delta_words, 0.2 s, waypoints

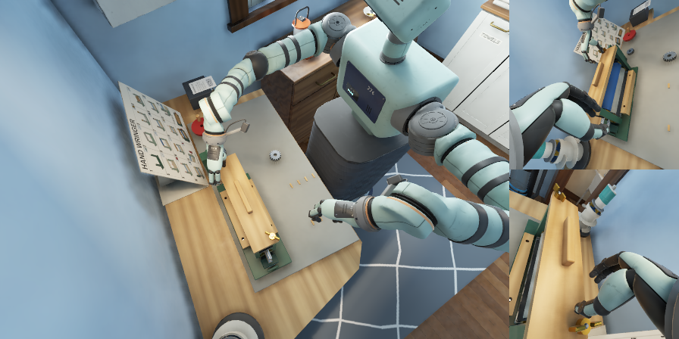R -140 650 320, -1 100 0, -23 0 -97, 45, tips 11 8 105, 18 66 105, 3 65 105. L 139 561 154, 0 100 0, 97 0 -26, 23, tips 13 -21 105, 17 -57 105, 4 -57 105. Base. Camera 875, -5 89 45, 100 6 0

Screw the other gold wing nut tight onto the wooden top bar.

R right 14 down 3 away 29 ccw 8 close 5t501504500i500500500 L right 0 open 1t500500500i500500500m500500500 B500500500
